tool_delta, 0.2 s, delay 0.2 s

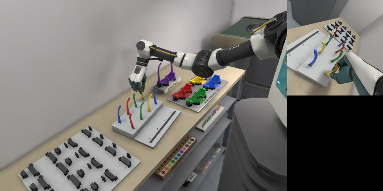R -63 594 910, 4 100 5, -56 6 -83, 0, tips 15 37 124, 17 54 126, 6 43 74, -10 40 66, -22 39 59. Base. Camera 697, -5 56 82, 100 9 0

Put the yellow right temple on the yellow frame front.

R500498479t501508497i501490497m500500497r500500497l501500498 B500500500
